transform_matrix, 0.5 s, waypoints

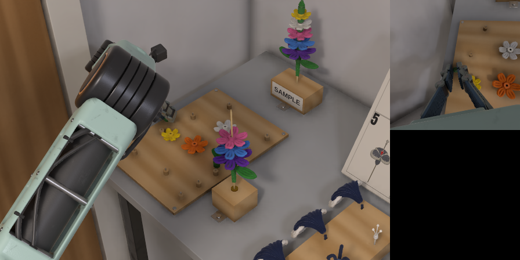R 746 155 27, 56 0 -83, 0 -100 0, 12. Base. Camera -152 -437 919, 65 38 -66, 46 -89 -6
matrix: 0.828 0.004 0.561 0.746 0.005 -1.000 0.001 0.155 0.561 0.002 -0.828 0.027; gripper: 0.012
base: 0.000 0.000 0.000

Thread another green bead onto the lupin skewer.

matrix: 0.827 -0.008 0.562 0.741 -0.005 -1.000 -0.006 0.148 0.562 0.002 -0.827 0.064; gripper: 0.000
